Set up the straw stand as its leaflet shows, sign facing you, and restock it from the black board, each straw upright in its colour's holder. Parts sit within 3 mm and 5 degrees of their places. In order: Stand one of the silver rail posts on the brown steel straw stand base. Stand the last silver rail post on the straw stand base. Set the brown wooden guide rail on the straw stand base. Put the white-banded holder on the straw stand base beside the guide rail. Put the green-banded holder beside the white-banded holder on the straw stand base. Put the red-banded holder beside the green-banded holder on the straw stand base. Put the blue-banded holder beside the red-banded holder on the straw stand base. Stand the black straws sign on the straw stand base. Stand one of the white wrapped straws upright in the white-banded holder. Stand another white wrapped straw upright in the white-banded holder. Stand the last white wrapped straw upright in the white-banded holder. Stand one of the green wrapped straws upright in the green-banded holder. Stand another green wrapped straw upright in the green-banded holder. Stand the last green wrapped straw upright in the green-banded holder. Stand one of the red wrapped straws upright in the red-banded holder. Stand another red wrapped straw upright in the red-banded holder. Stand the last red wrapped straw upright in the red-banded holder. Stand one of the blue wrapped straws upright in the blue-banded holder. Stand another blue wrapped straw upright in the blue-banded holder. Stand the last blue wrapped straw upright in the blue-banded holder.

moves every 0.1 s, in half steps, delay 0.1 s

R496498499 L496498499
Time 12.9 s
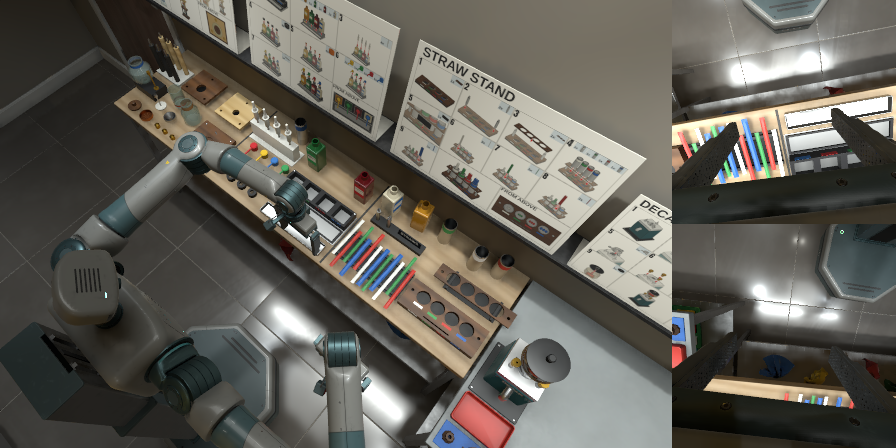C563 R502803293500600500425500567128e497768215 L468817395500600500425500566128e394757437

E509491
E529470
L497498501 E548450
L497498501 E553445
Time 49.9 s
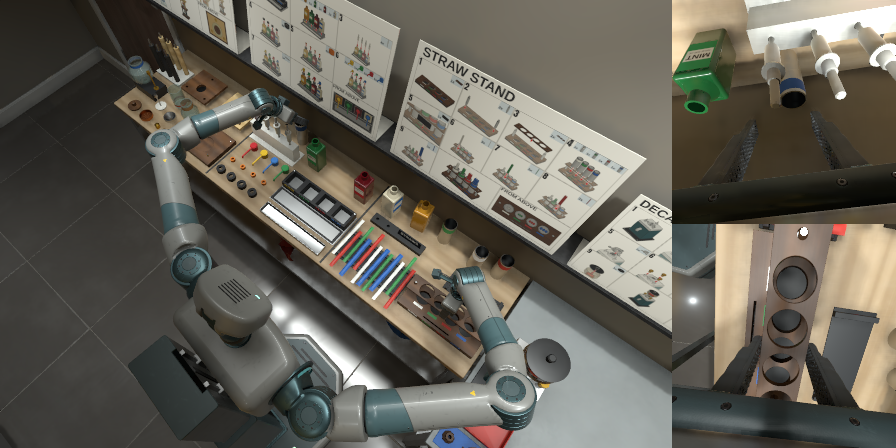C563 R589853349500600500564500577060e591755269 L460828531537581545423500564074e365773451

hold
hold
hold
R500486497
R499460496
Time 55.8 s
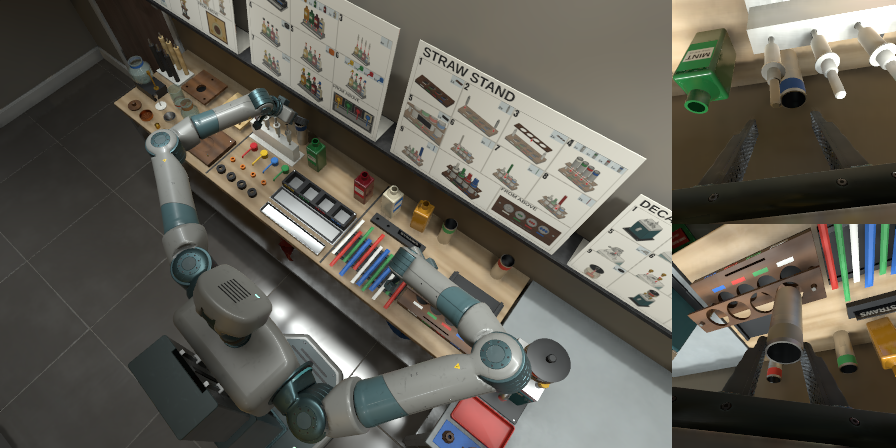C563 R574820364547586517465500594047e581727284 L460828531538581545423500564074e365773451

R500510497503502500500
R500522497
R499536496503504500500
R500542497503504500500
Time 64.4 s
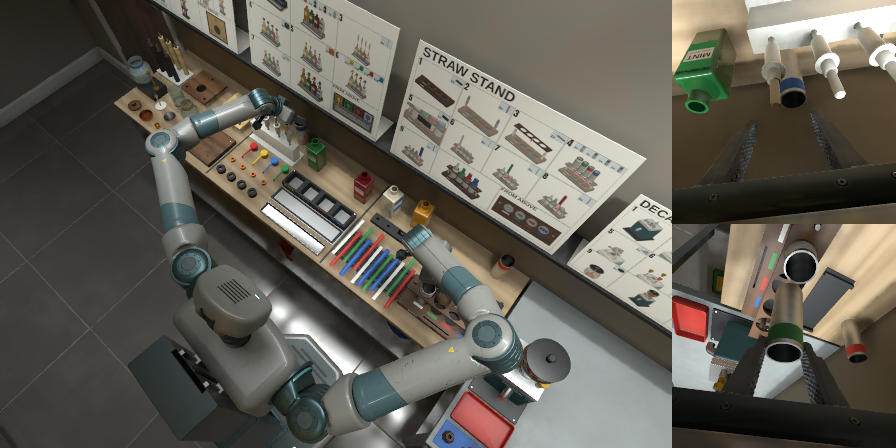C563 R587819353551584479540499592047e579729294 L460828531538581545423500564074e365773451

hold
hold
hold
hold
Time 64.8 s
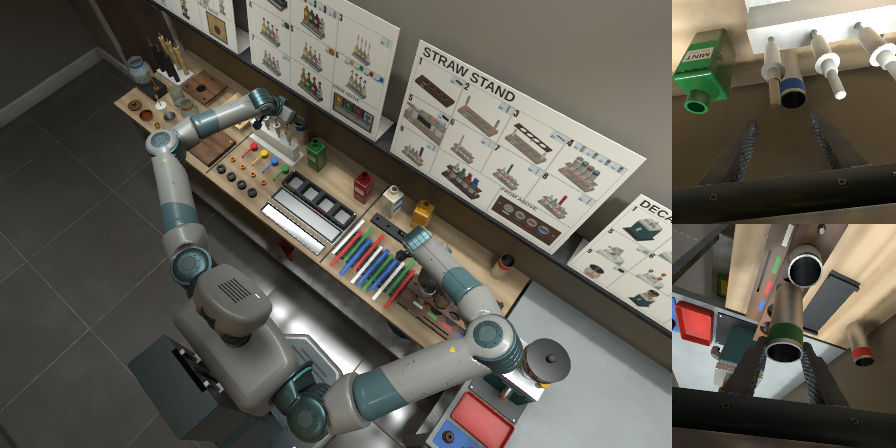C563 R586820352549584477542500591047e579730293 L460828531538581545423500564074e365773451

R499510498502500499500
R499522498500502497500
R497536497500504497500
R497542497
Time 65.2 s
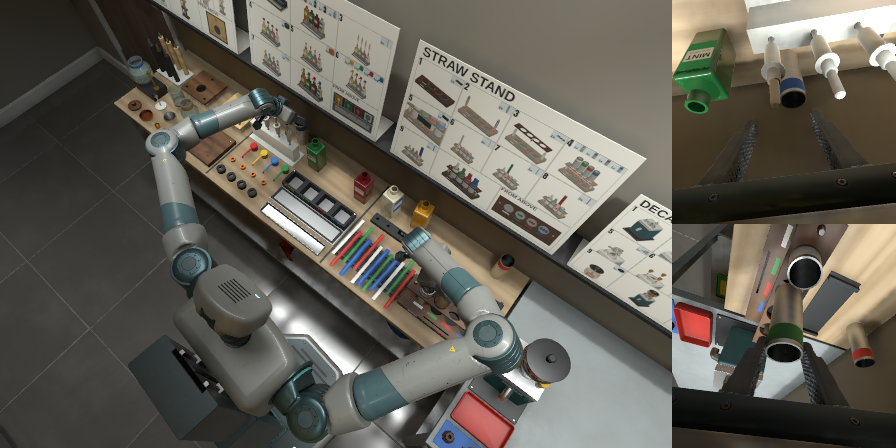C563 R586822352550584477542500591047e580731294 L460828531538581545423500564074e365773451

R499552498502506499500
R500560497
R500564497500506500500
R499564496500506500500
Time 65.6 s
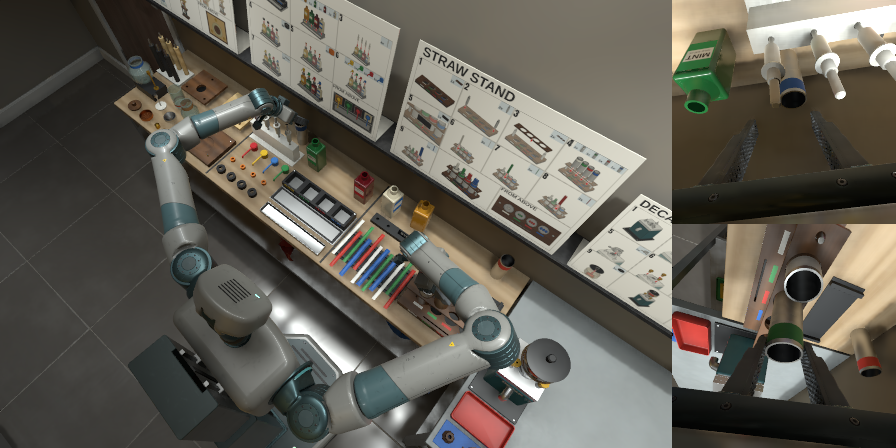C563 R586830353550583476545499589047e581736297 L460828531538581545423500564074e365773451

R499554496500508500500e502534524
R499546496500510500500e501528523
R499536496500510500500
R497534497501510502500
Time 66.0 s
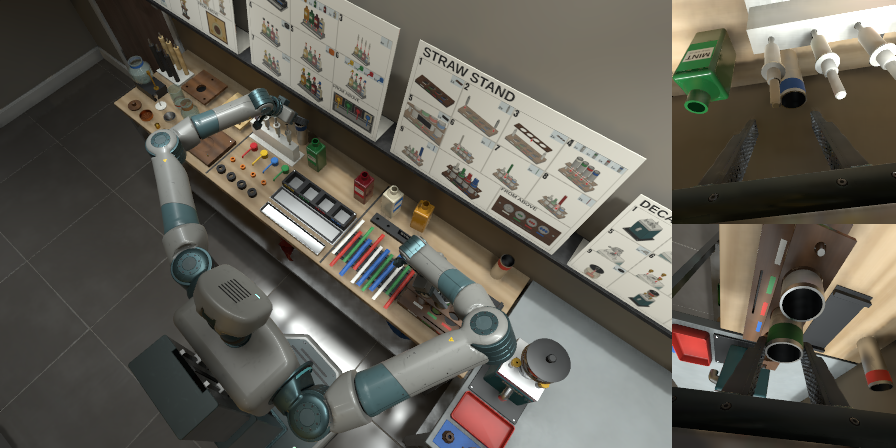C563 R586839352549583473549499587047e581741300 L460828531538581545423500564074e365773451

R499532498501508502500
R500530497502508499500
R500522497502506499500
hold
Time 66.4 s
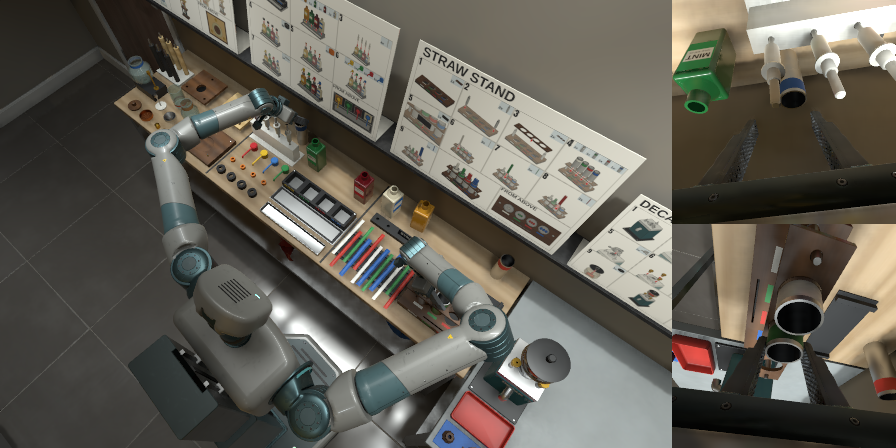C563 R586844352547583471553499585047e582745303 L460828531538581545423500564074e365773451

hold
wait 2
R500498497
hold
hold
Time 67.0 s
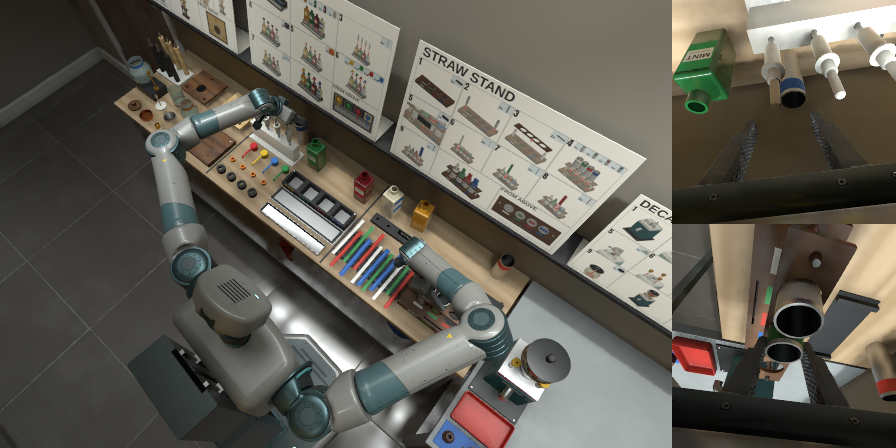C563 R586845352547583471554499584047e582746303 L460828531538581545423500564074e365773451

hold
hold
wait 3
R500498497500500500510
R500498497500500500508
